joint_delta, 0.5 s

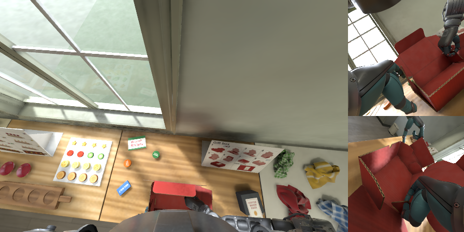R joints -14 48 -89 102 -73 -35 54, 8 -112 53, 37 -5 -93, 17 98 1, 0, tips 17 35 106, 20 49 107, 7 45 63, -10 43 55. L joints -36 33 -82 64 -119 -93 143, -79 170 101, 63 -18 -76, -72 22 -65, 52, tips 15 -1 124, 15 -93 125, 6 -43 74, -10 -40 66. Torso joints 675. Base. Head 0 69. Camera 216 0 964, 36 0 -93, 0 -100 0

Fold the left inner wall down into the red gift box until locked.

R501497501494501502504501t502516490i504483485m500500501r500500500 L499473490499494523466499t500500500i500501500m500500500r500500500 B500500500 E500500
